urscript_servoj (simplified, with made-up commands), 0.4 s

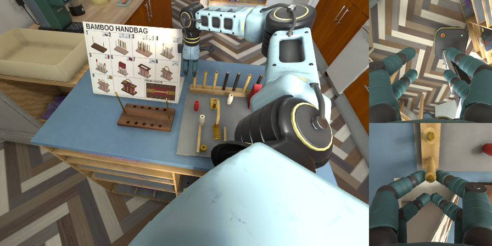R joints 113 75 -125 75 -81 79 54, 461 -541 114, 0 0 -100, -55 84 0, 9, tips 19 -12 131, 19 13 131, -19 7 129, -19 -8 129. L joints 155 67 -118 117 -55 109 -41, 343 279 370, 0 0 -100, 0 -100 0, 40, tips 19 28 131, 19 -28 131, -19 -28 131, -19 28 131. Torso joints 759. Base. Head -51 54. Camera 99 -57 569, 37 -45 -81, -77 -63 0
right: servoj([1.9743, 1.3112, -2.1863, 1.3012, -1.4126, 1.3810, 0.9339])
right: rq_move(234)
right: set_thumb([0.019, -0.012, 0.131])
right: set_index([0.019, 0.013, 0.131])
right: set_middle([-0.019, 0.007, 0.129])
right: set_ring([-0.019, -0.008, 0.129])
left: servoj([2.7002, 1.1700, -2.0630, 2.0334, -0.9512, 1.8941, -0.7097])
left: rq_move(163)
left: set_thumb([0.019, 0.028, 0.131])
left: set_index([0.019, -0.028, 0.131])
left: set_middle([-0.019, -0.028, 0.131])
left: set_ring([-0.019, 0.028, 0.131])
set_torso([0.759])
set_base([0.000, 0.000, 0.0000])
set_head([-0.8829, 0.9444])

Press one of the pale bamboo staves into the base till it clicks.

right: servoj([1.9849, 1.3119, -2.1812, 1.3014, -1.4149, 1.3962, 0.9346])
right: rq_move(255)
right: set_thumb([0.019, -0.001, 0.127])
right: set_index([0.019, -0.004, 0.123])
right: set_middle([-0.019, -0.003, 0.124])
right: set_ring([-0.019, 0.003, 0.124])
left: set_index([0.019, -0.028, 0.132])
left: set_middle([-0.019, -0.028, 0.132])
left: set_ring([-0.019, 0.028, 0.132])
set_base([0.000, 0.000, 0.0003])
